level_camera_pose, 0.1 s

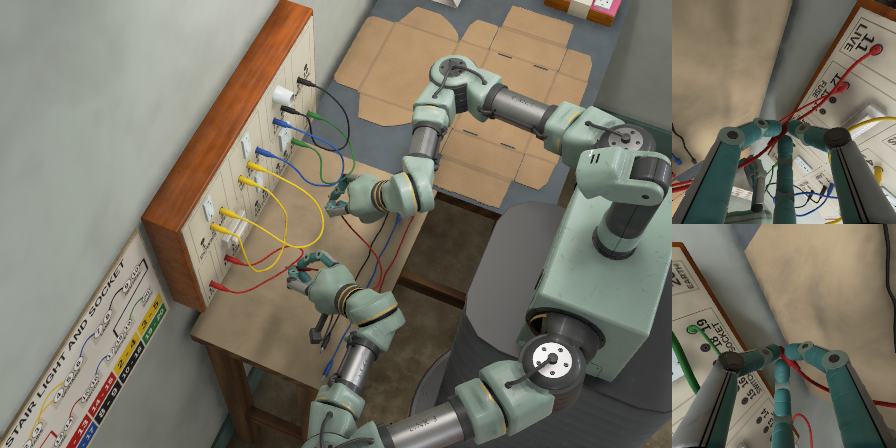R -1 1506 900, -58 74 35, 3 45 -89, 7, tips 0 -13 147, 11 3 144, -9 3 143. L -69 1470 730, -58 52 63, -82 -38 -44, 8, tips 0 13 147, 12 -5 145, -9 -4 144. Base. Camera 1660, 0 87 49, 100 0 0
R500876475442574535503545411007t500500500i500500500m500500500 L483867432442552563418462456008t500500500i500500500m500500500 B500500500

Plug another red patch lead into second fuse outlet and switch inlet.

R494873472430568522512542410000i491499496m508499496 L482863435446545571416465458000i493500497m507500497
